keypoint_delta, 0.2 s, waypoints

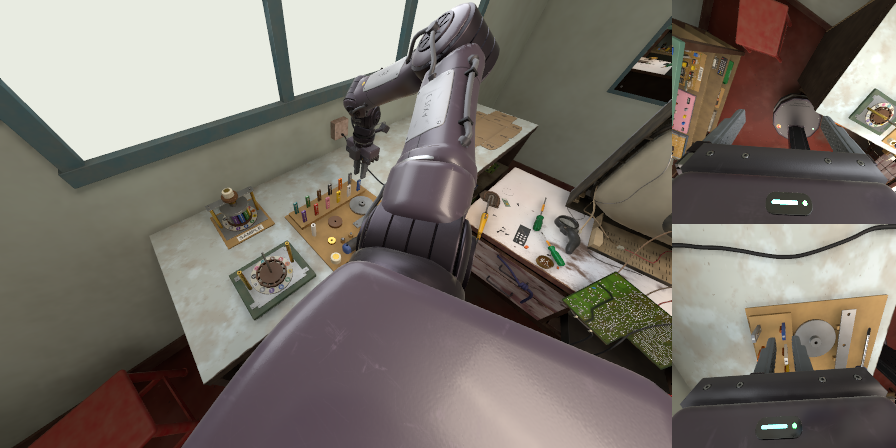R 88 510 657, 0 100 0, 63 0 -77, 22. L -475 277 -43, 0 100 0, 45 0 89, 110. Base. Head -63 50. Camera 612, 0 77 63, 100 0 0

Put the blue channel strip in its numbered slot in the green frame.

R499509500 L500500500500500500500500500 B500500500 E500500
